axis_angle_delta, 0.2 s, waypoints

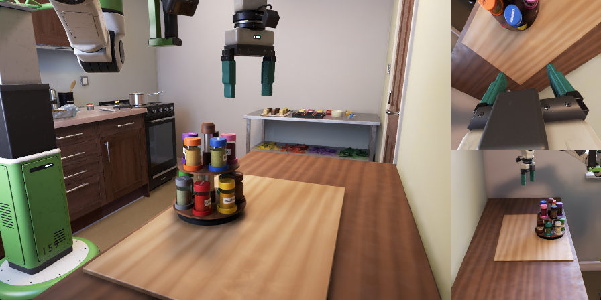R 798 -59 353, 0 0 -100, 57 82 0, 88. Base. Camera 1017 -684 386, -39 89 -24, 92 40 -1

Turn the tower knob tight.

position: 0.2 -0.1 -1.3; rotation: 0.16 -0.83 0.53 0.3
base: 0.0 0.0 0.0
